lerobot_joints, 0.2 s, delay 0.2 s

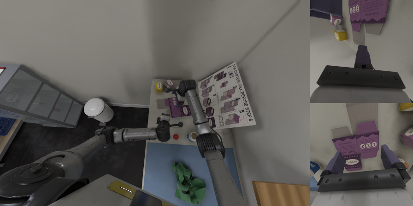R joints 43 0 -38 62 37 -96 -82, 578 -16 100, -9 19 -98, 89 45 0, 94. L joints 20 15 -66 106 -25 -88 -17, 436 24 86, 76 13 -64, -64 -7 -77, 0. Torso joints 435. Head 20 66. Camera 216 20 780, 38 14 -92, 34 -94 0
{"right_j1.pos": 43.0, "right_j2.pos": 0.1, "right_j3.pos": -38.0, "right_j4.pos": 61.9, "right_j5.pos": 37.2, "right_j6.pos": -95.8, "right_j7.pos": -82.3, "right_grip.pos": 100, "left_j1.pos": 19.5, "left_j2.pos": 14.5, "left_j3.pos": -65.8, "left_j4.pos": 105.9, "left_j5.pos": -24.8, "left_j6.pos": -87.8, "left_j7.pos": -17.0, "left_grip.pos": 0, "t1.pos": 434.6, "pan.pos": 19.7, "tilt.pos": 66.3}

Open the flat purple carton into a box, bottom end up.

{"right_j1.pos": 39.7, "right_j2.pos": 1.0, "right_j3.pos": -38.8, "right_j4.pos": 60.7, "right_j5.pos": 36.4, "right_j6.pos": -91.6, "right_j7.pos": -83.8, "right_grip.pos": 100, "left_j1.pos": 19.5, "left_j2.pos": 14.4, "left_j3.pos": -65.8, "left_j4.pos": 105.6, "left_j5.pos": -24.9, "left_j6.pos": -87.7, "left_j7.pos": -17.0, "left_grip.pos": 0, "t1.pos": 434.5, "pan.pos": 19.6, "tilt.pos": 66.3}
